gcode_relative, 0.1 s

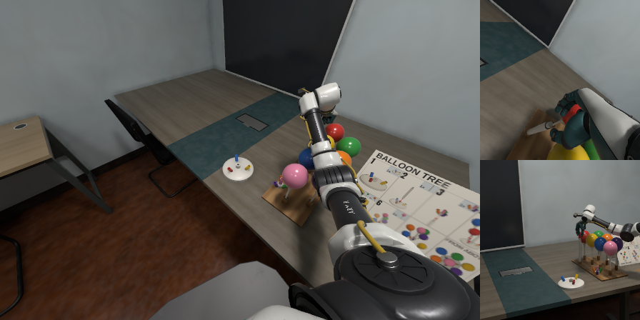R 525 -646 245, 4 -2 -100, 38 -92 4, 31, tips 14 24 124, 24 70 125, 6 70 125, -10 40 66, -21 39 59. Base. Camera 93 -40 675, 63 -30 -72, -42 -91 2

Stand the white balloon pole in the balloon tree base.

G91 G1 X0.3 Y1.0 Z-2.2 A-0.4 B0.2 C-0.3 S31.0
